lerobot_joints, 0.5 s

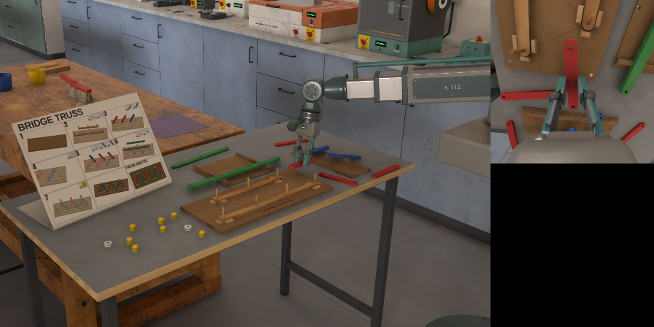R joints -33 82 61 65 7 -77 -71, 537 352 59, 0 15 -99, 98 21 4, 19. Torso joints 671. Base. Camera -704 1674 790, 70 -61 -38, -65 -76 1
{"j1.pos": -33.1, "j2.pos": 82.4, "j3.pos": 60.7, "j4.pos": 64.8, "j5.pos": 7.4, "j6.pos": -77.5, "j7.pos": -70.6, "grip.pos": 20, "t1.pos": 670.6, "forward.pos": 0.0, "left.pos": 0.0, "turn_left.pos": 0.0}

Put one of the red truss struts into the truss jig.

{"j1.pos": -45.3, "j2.pos": 86.4, "j3.pos": 103.5, "j4.pos": 107.3, "j5.pos": 3.8, "j6.pos": -84.9, "j7.pos": -83.9, "grip.pos": 0, "t1.pos": 670.6, "forward.pos": 0.0, "left.pos": 0.0, "turn_left.pos": 0.0}
